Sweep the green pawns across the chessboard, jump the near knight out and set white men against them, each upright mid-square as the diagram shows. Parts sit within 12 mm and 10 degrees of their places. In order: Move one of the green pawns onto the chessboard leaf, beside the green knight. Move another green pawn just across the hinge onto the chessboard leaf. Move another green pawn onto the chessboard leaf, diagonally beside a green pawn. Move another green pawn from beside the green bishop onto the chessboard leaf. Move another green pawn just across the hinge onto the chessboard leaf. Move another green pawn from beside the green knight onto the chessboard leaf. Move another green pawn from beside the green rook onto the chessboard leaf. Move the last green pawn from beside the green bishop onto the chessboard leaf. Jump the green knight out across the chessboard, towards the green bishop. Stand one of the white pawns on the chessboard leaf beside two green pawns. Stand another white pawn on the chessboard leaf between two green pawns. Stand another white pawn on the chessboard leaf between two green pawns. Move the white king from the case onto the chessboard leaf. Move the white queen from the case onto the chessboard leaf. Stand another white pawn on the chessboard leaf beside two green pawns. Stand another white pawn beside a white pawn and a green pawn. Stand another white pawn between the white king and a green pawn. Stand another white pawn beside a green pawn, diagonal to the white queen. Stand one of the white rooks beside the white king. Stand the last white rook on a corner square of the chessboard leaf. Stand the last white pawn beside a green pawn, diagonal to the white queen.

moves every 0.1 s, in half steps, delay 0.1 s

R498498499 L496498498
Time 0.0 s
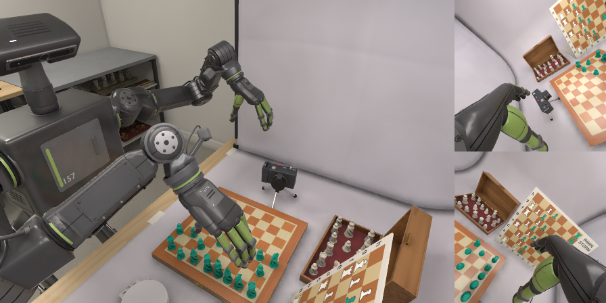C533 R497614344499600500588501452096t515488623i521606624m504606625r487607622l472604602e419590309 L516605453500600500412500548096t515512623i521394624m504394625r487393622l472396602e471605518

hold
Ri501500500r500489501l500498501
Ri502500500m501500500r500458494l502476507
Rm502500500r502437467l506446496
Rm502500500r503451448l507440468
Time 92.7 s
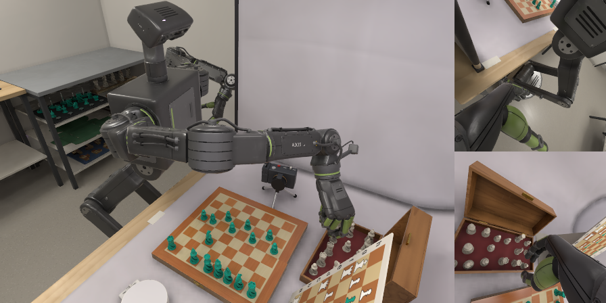C533 R564644380484598506547513413025t515527624i524567625m507567625r490540566l479539560e492575367 L467650552413548510476440576096t515512623i521394624m504394625r487393622l472396602e438592590

R513500504500464496500t500499500i500501500m499500500r499500500
R514502502500464496500t500503500i500499500m500499500r500500499
R513504504500464496500t500505499i500498500m500498500r500500497l500500497e490500489
R512504503500464496500e490500489
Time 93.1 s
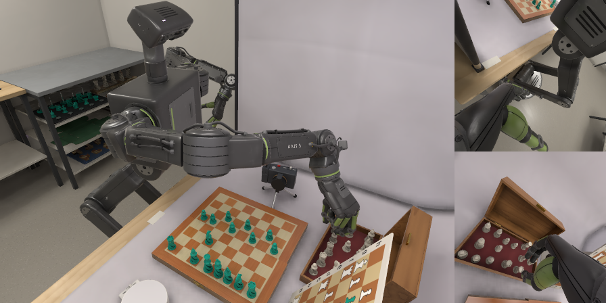C533 R568645381485599501569511428022t515529624i524566625m506566625r490540565l479539559e490576365 L467650552413548510476440576096t515512623i521394624m504394625r487393622l472396602e438592590

R512504503500464496500t500498500i500501500m500501500r500500502l500500501e489504486
R513504502500464496500i500501501m500501501r500500502l500500502e491506487
R514506502502466496500r500500502
R514506502502464496500t500498501r500500501l500500501
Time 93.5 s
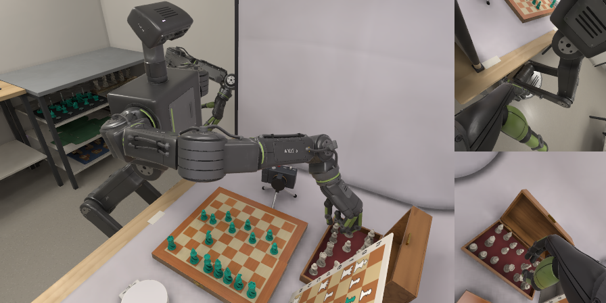C533 R571646382488599498586509449021t515529624i524566626m506565625r490540565l478539559e488576362 L467650552413548510476440576096t515512623i521394624m504394625r487393622l472396602e438592590

R513506502503464495500
R513506502501464494500
R513508502500464496500
R514508502502466496500
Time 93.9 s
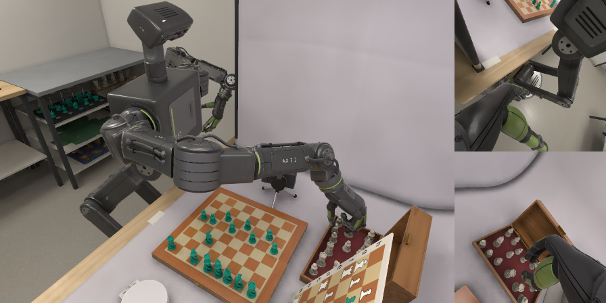C533 R574647383492600496596507474022t515528624i524565626m506565626r490540566l478539560e486579359 L467650552413548510476440576096t515512623i521394624m504394625r487393622l472396602e438592590

R514510502504466497500
R513512502504464497500
R513510502503464495500e498516495
R513512502503464495500
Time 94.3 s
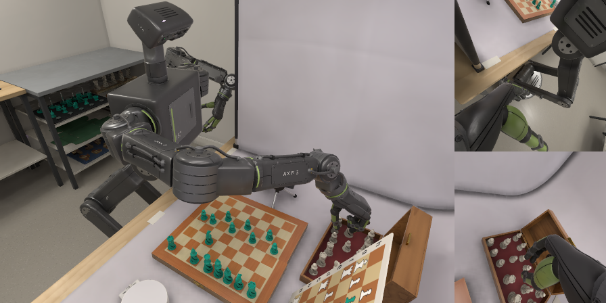C533 R577650384495600496600505500022t515528624i524565626m506565626r490540566l478539560e486584357 L467650552413548510476440576096t515512623i521394624m504394625r487393622l472396602e438592590

R513510502504464497500
R513514500504464497500
R515516501504464497500
R514518502504464497500
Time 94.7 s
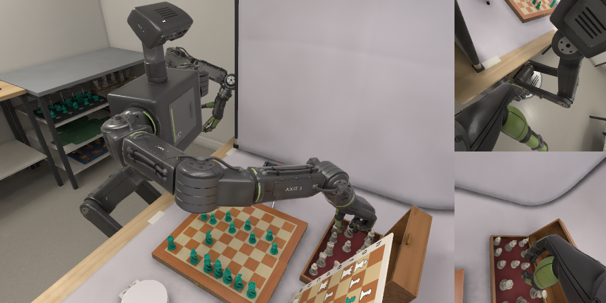C533 R580653385498600498596502527022t515528624i524565626m506565626r490540566l478539560e486589357 L467650552413548510476440576096t515512623i521394624m504394625r487393622l472396602e438592590

R513520502501464498500
R513526502501468498500
R511530501503474499500
R504520500503484499500
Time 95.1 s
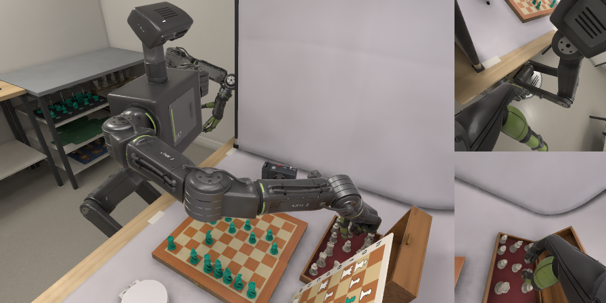C533 R583658386500600499587501549022t515528624i524565626m506565626r490540566l478539560e489598360 L467650552413548510476440576096t515512623i521394624m504394625r487393622l472396602e438592590

R500506500501494498500
R498498499
hold
hold
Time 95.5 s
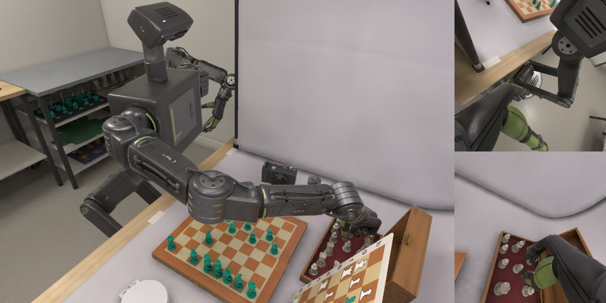C533 R584660386500600500584500554022t515528624i524565626m506565626r490540566l478539560e491601362 L467650552413548510476440576096t515512623i521394624m504394625r487393622l472396602e438592590

hold
R500512500
R500524500
R500530500
R501528498
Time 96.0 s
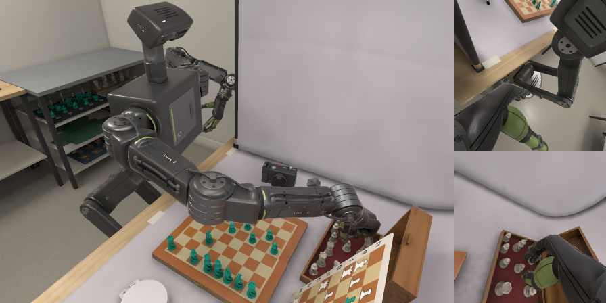C533 R584662386500600500584500554022t515528624i524565626m506565626r490540566l478539560e491603362 L467650552413548510476440576096t515512623i521394624m504394625r487393622l472396602e438592590

R500522500
R498516499
hold
hold
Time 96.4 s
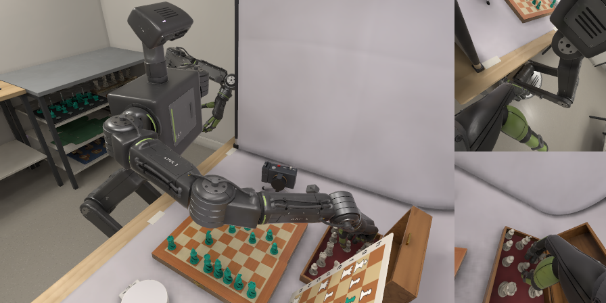C533 R584667386500600500584500554022t515528624i524565626m506565626r490540566l478539560e491606363 L467650552413548510476440576096t515512623i521394624m504394625r487393622l472396602e438592590

Rt500505500i500493500m500494500
hold
Rt500505500i500493500m500494500
Rt500505500i500493500m500494500
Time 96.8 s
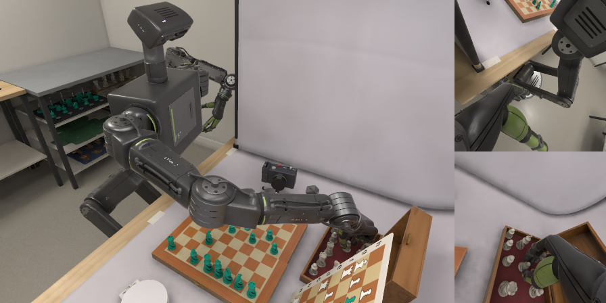C533 R584668386500600500584500553014t515531624i524560626m506561626r490540566l478539560e491606363 L467650552413548510476440576096t515512623i521394624m504394625r487393622l472396602e438592590

Rt500504500i500493500m500494500
Rt500505500i500493499m500494499
Rt500502499i500497499m500498499
R498486499t501508497i499497498m500497498r500500498l501500498e505484498
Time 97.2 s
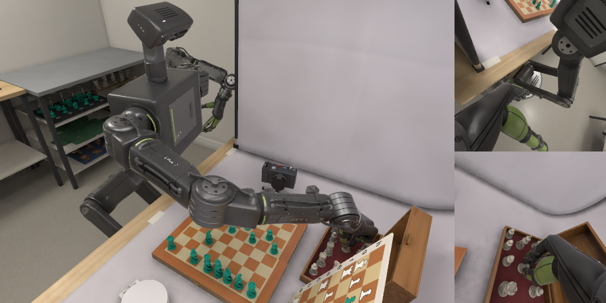C533 R584668386500600500585500553005t515535625i524553626m507555626r490540566l478539560e491606363 L467650552413548510476440576096t515512623i521394624m504394625r487393622l472396602e438592590

R496468498t501509497r500500497
R485446499500502500500i499496499m499495498r500500497l501500497
R464436501500506500500m499494497r500500497
R437438501500510500500i499494498r500500497l500500498
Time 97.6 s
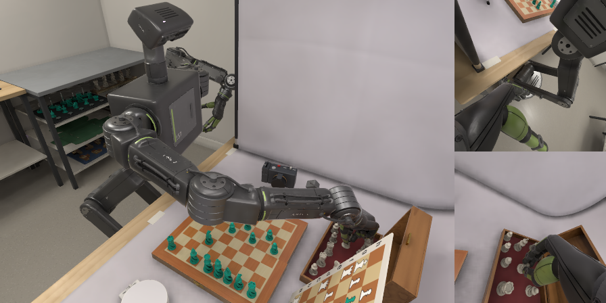C533 R583662386500600500585500553003t515536624i524553626m507556626r490540563l479539557e490601361 L467650552413548510476440576096t515512623i521394624m504394625r487393622l472396602e438592590

R416448504500512500500r500500497l500500498
R402462506502514501500e419450442
R397474506502516501500i499497499r500501498l500501498
R395486507501516503500
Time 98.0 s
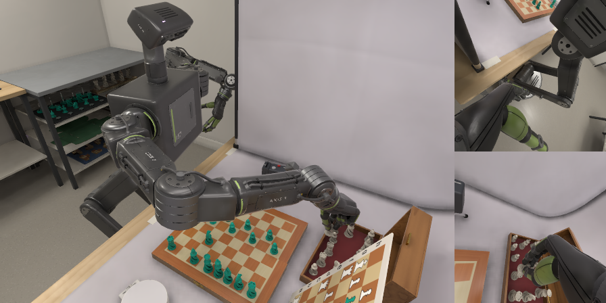C533 R566650387501600500589499545002t515536624i525551625m506555626r490540560l479540555e475591348 L467650552413548510476440576096t515512623i521394624m504394625r487393622l472396602e438592590

R395500507501516503500
R400514505501514503500i498497499r499501498l500501499
R414526503501512503500
R441536503499510502500
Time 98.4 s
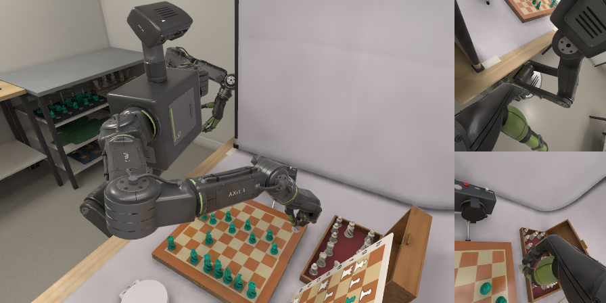C533 R544650389501600500594500534002t515536624i524552626m506555626r490541558l479541553e458587340 L467650552413548510476440576096t515512623i521394624m504394625r487393622l472396602e438592590

R469538501
R488526501
R498510499502500501500
hold
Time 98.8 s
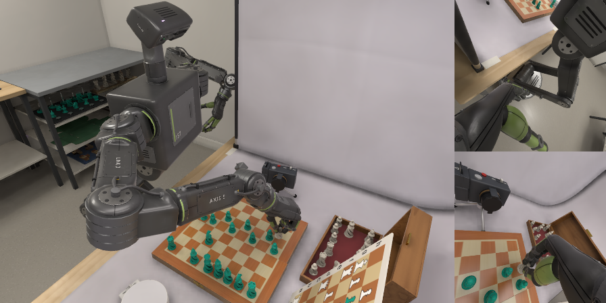C533 R535656389500600499595500530002t515536624i524552626m506555626r490542557l478541553e452591338 L467650552413548510476440576096t515512623i521394624m504394625r487393622l472396602e438592590

hold
R504510497
R505522498e508500502
R505528498
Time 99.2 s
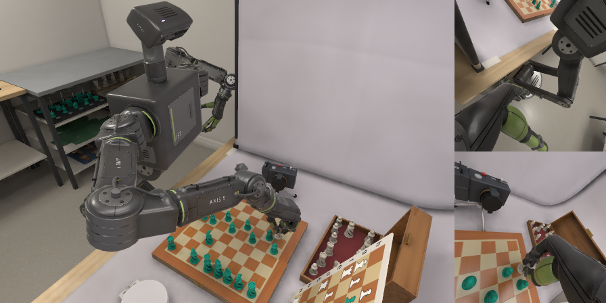C533 R535657389500600500595500530002t515536624i524552626m506555626r490542557l478541553e452591338 L467650552413548510476440576096t515512623i521394624m504394625r487393622l472396602e438592590

R504524500
R502520501
R501512498t501505499i500497499m500495498r500501500
R501506498t500502500i500499500m500498500r500501500
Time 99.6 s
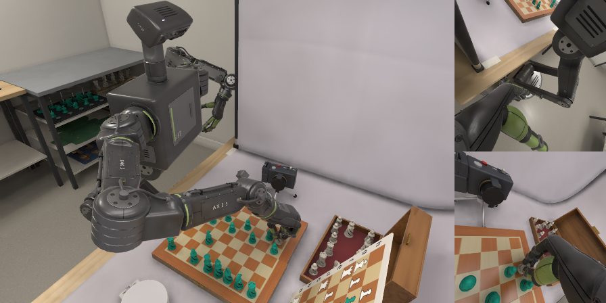C533 R536663389500600500595500530002t515536624i524552626m506555626r490542557l478541553e454592338 L467650552413548510476440576096t515512623i521394624m504394625r487393622l472396602e438592590

Rt500499500i500501500m500501500r500499500
Rt500497500i499504500m500504500r500499500
Rt500495499i500507500m500506499
Rt500490500i500515500m500512500r500500503l500498502
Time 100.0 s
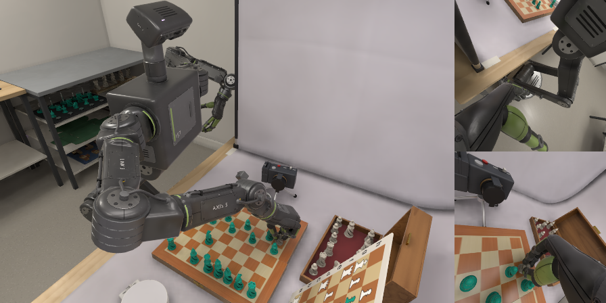C533 R536663389500600500595500530005t515534624i524553626m506556626r490541558l478541553e454593338 L467650552413548510476440576096t515512623i521394624m504394625r487393622l472396602e438592590

Rt500495500m500508499r500500504l500499504
Ri500506500m500504500
Rr500500502l500500503
Rm500499500r500500502
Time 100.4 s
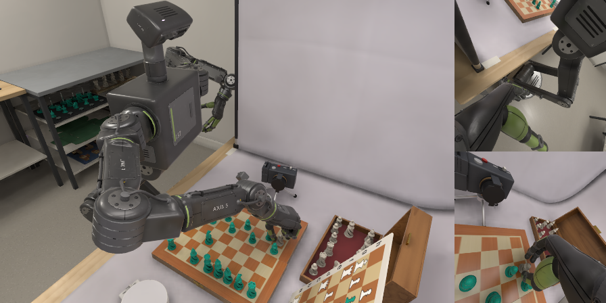C533 R536664389500600500595500530024t515528624i524566626m506566625r490541562l478540557e454593338 L467650552413548510476440576096t515512623i521394624m504394625r487393622l472396602e438592590

Ri500499500r500500502
Rr500500502l501500501
Rr500500502l501500501
R501496498r500500502
R504476497500502500500l500499501
R512456494500504500500r500499501
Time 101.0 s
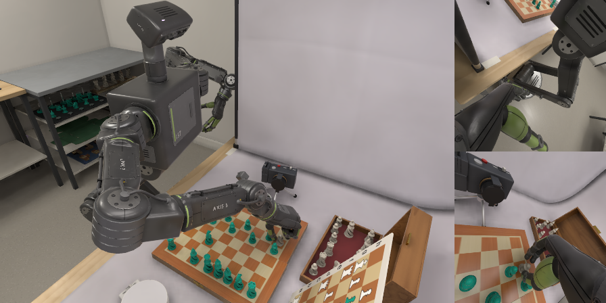C533 R536663389500600500595500530023t515528624i524565626m506565625r490541565l479540559e454593338 L467650552413548510476440576096t515512623i521394624m504394625r487393622l472396602e438592590

R538454485500514500500
R565464476500526500500
R580476472500532500500e554484521
R584488469500532500500l501500500
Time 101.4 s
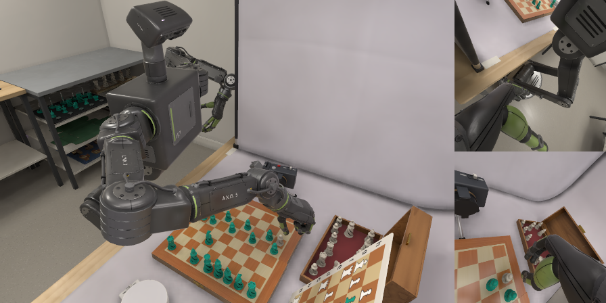C533 R546654386500600500599500517023t515528624i524565626m506565625r490540566l478539559e458590340 L467650552413548510476440576096t515512623i521394624m504394625r487393622l472396602e438592590

R584494469500532500500
R583498466500534500500
R583502466500534500500
R582506468500534500500e564502542
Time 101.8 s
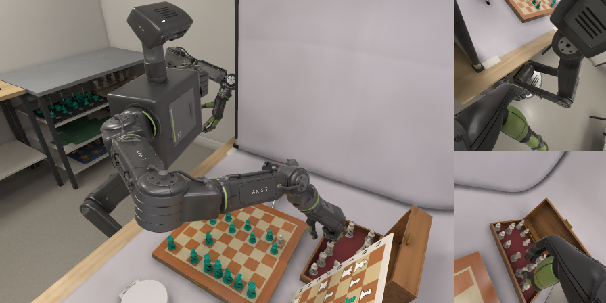C533 R564653379499600500600501492023t515528624i524565626m506565625r490540566l479539559e471589346 L467650552413548510476440576096t515512623i521394624m504394625r487393622l472396602e438592590

R581514470498532499500
R574518471499530497500
R555526478499522497500
R534528485498514499500
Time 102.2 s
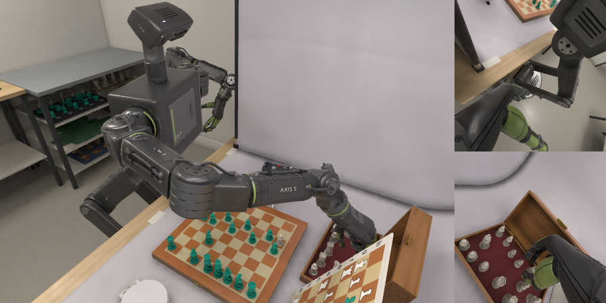C533 R580656373500600501595501470023t515528624i524565626m506565625r490540566l479539559e484591355 L467650552413548510476440576096t515512623i521394624m504394625r487393622l472396602e438592590

R515520492498508499500
hold
R499500497
hold
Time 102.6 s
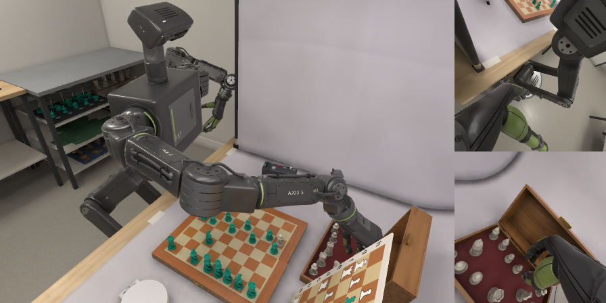C533 R583660372500600500594500465023t515528624i524565626m506565625r490540566l479539559e488594359 L467650552413548510476440576096t515512623i521394624m504394625r487393622l472396602e438592590

hold
R501512498
R501524498
R500530500
R500528500
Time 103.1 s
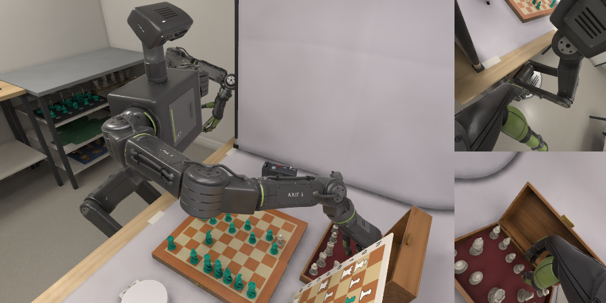C533 R583662372500600500594500465023t515528624i524565626m506565625r490540566l479539559e488595359 L467650552413548510476440576096t515512623i521394624m504394625r487393622l472396602e438592590

R498522499
R498516499
hold
hold
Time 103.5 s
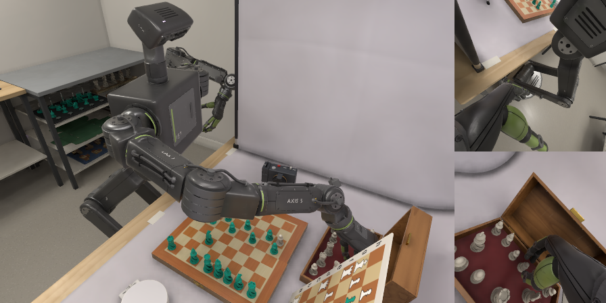C533 R583667372500600500594500465023t515528624i524565626m506565625r490540566l479539559e489598360 L467650552413548510476440576096t515512623i521394624m504394625r487393622l472396602e438592590

hold
Rt500505500i500494500m500495500
hold
R499500497i500493499m500495500
Rt500504500i500493499m500495500
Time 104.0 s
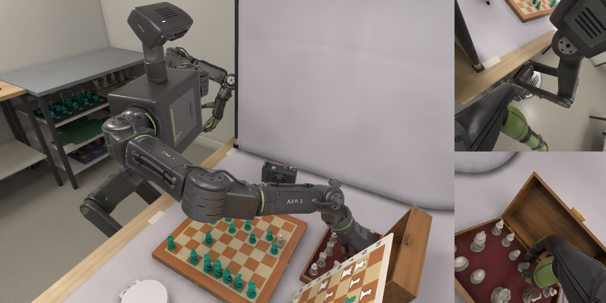C533 R583668372500600500594500465015t515531624i524561626m506562625r490540566l479539559e489598360 L467650552413548510476440576096t515512623i521394624m504394625r487393622l472396602e438592590

Rt500504500m500495500
Rt500504500i500496500m500495500
Rt500502500i500496500m500495500
Rt500499500i500501500m500497500
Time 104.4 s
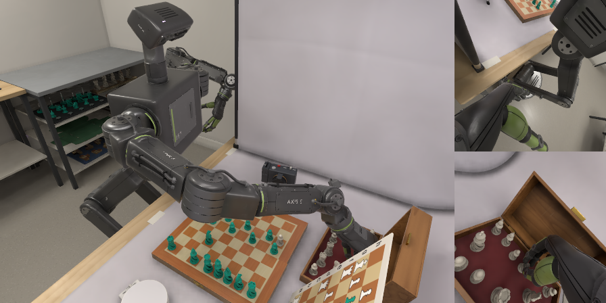C533 R583668372500600500594500465005t515535624i524555625m506556625r490540566l479539559e489598360 L467650552413548510476440576096t515512623i521394624m504394625r487393622l472396602e438592590

Rt501505498i499499499m500498498
Rt501508498i499498499r500500497l500500498
R500492500t500506498i499498499
R500478500t500505499i499497499r500500497l500500497e498480499
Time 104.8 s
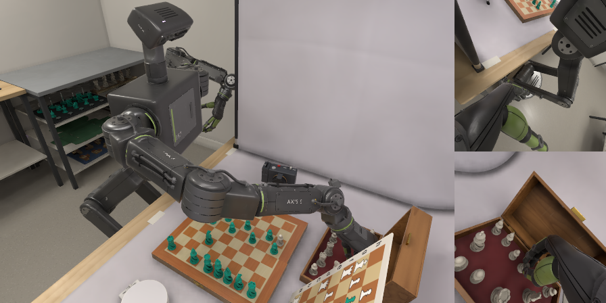C533 R583668372500600500594500465004t515536624i524555625m506555625r490540565l479539559e489598360 L467650552413548510476440576096t515512623i521394624m504394625r487393622l472396602e438592590

R489462504500496500500t500504499m500497499r500500497
R473448509500490500500r500501498l501501498
R449448518502482501500
R429450528502474501500
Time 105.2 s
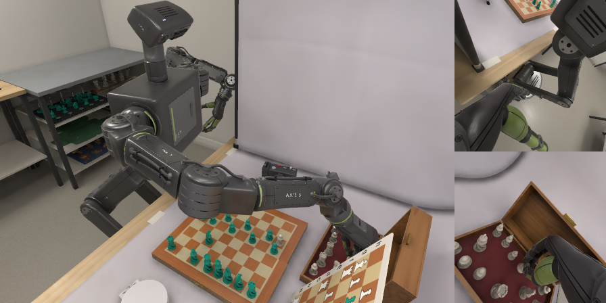C533 R581661373500600499595500469004t515536624i524555625m506555625r490540561l479539556e486593357 L467650552413548510476440576096t515512623i521394624m504394625r487393622l472396602e438591590

R415458535500470500500t501505498r500501498l500501499
R411466537500468500500t501506498i499496499m500497498l500501498e432474457
R409474537502468501500m500496498r500501498
R409480538501468503500r500501498l500500498
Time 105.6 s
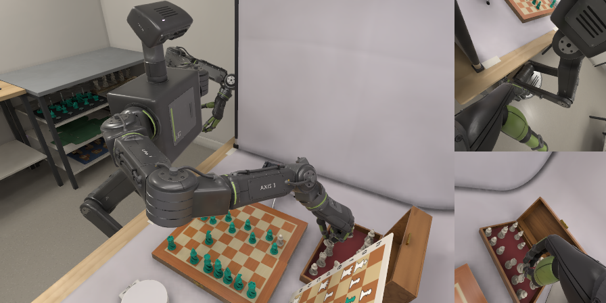C533 R564652380501600499599499489004t515536624i524555625m506555625r490541560l479541554e473588347 L467650552413548510476440576096t515512623i521394624m504394625r487393622l472396602e438592590

R409484538499466502500
R409490538499464502500e439494475
R408496540502466501500e436498476
R406502539502466501500e437506479
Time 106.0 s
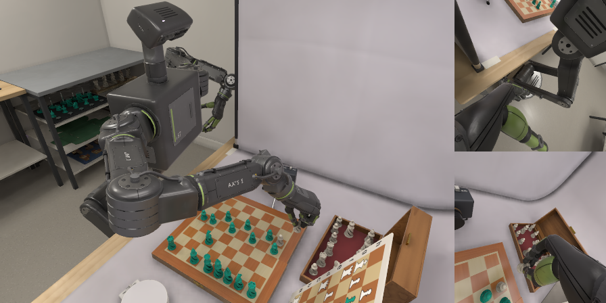C533 R545648388501600499599500513003t515536624i524555625m507555625r490542558l478541552e459586341 L467650552413548510476440576096t515512623i521394624m504394625r487393622l472396602e438592590

R411512537501468503500e447506486
R420526533501470503500
R441536527501476503500
R464540514500486500500t500505499m499497498
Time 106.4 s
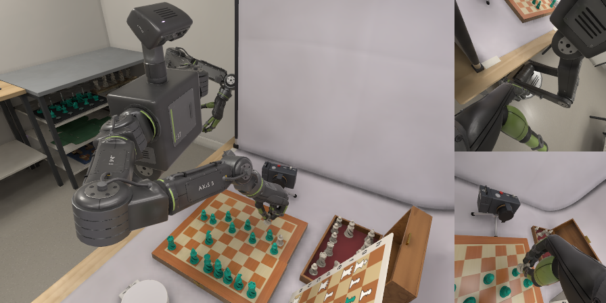C533 R526650396500600500593500536003t515536624i524555625m507555625r490542558l478541552e447588337 L467650552413548510476440576096t515512623i521394624m504394625r487393622l472396602e438592590

R486534507502494501500t500504500i500497499m499497499l500500501
R497516501r500500501
Rt501504499
Ri499498499m500498499l501500501
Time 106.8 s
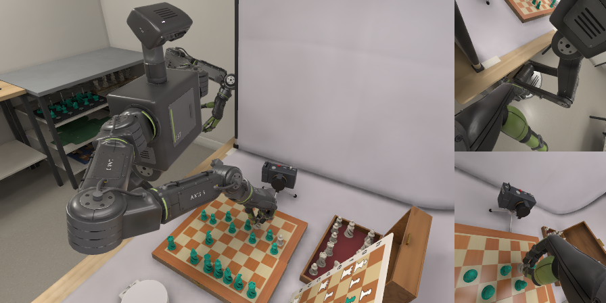C533 R521657399500600500591500542003t514536625i524554625m506555625r490542558l478541553e445591336 L467650552413548510476440576096t515512623i521394624m504394625r487393622l472396602e438592590

hold
R503506499
R504518497
R504526497
